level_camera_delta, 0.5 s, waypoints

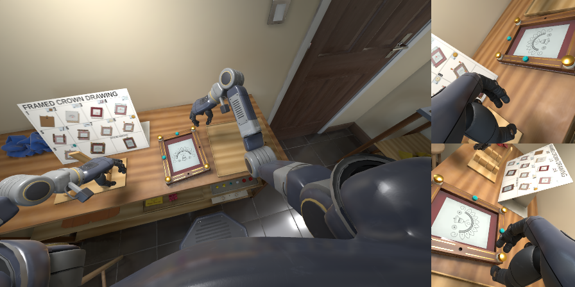R -59 504 436, -1 100 1, -100 -1 -4, 30, tips 15 24 124, 24 69 126, 6 69 126, -10 40 66, -21 40 59. L -379 537 191, 0 100 0, -30 0 -96, 34, tips 15 -22 124, 24 -71 126, 6 -71 125, -10 -40 66, -21 -39 60. Base. Head -13 57. Camera 1469, 0 84 54, 100 0 0

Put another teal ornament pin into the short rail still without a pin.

R685525464499478499500t500501500i500500500m500500500l500500500 L500500500t500500500i500500500m500501500r500500500l500500500 E500500
